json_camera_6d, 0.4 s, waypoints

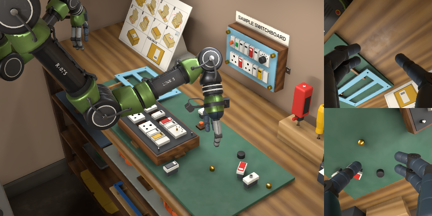R 161 82 1371, 7 80 60, -14 -59 80, 54, tips 0 -36 146, 12 34 146, -12 35 146. L -329 -273 1835, 6 81 59, 23 -58 78, 56, tips 0 37 146, 12 -36 146, -12 -36 147. Base. Camera 1006, -6 -81 -59
{"right": {"position": [0.161, 0.082, 1.371], "rotation": [-0.987, 0.142, -0.071, -0.142, -0.588, 0.796], "gripper": 0.054, "thumb": [0.000, -0.036, 0.146], "index": [0.012, 0.034, 0.146], "middle": [-0.012, 0.035, 0.146]}, "left": {"position": [-0.329, -0.273, 1.835], "rotation": [-0.972, -0.090, 0.217, 0.228, -0.581, 0.781], "gripper": 0.056, "thumb": [0.000, 0.037, 0.146], "index": [0.012, -0.036, 0.146], "middle": [-0.012, -0.036, 0.147]}, "base": [0.000, 0.000, 0.000]}

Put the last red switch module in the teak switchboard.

{"right": {"position": [0.247, 0.155, 1.340], "rotation": [-0.921, -0.188, 0.341, 0.385, -0.562, 0.732], "gripper": 0.054, "thumb": [0.000, -0.036, 0.145], "index": [0.012, 0.034, 0.146], "middle": [-0.012, 0.034, 0.146]}, "left": {"position": [-0.329, -0.273, 1.835], "rotation": [-0.972, -0.090, 0.216, 0.228, -0.581, 0.781], "gripper": 0.056, "thumb": [0.000, 0.037, 0.146], "index": [0.012, -0.036, 0.146], "middle": [-0.012, -0.036, 0.147]}, "base": [0.000, 0.000, 0.000]}
